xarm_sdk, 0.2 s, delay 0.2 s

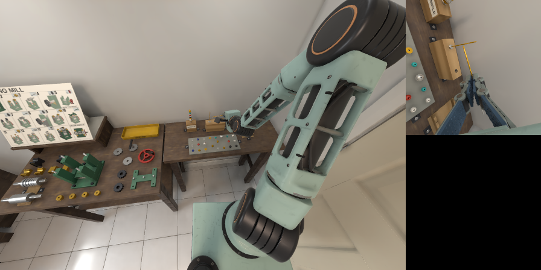R 578 -8 180, 83 9 -55, 53 15 83, 1. Base. Camera -5 134 734, 62 -1 -79, -2 -100 0
arm.set_servo_cartesian([577.7, -7.8, 180.0, 123.2, 4.5, 98.8])
arm.set_gripper_position(8)
base.move(0.0, 0.0, 0.0)

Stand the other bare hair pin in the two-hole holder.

arm.set_servo_cartesian([592.6, -5.8, 191.7, 115.5, -20.3, 86.4])
arm.set_gripper_position(0)
base.move(0.2, 0.0, 0.0)
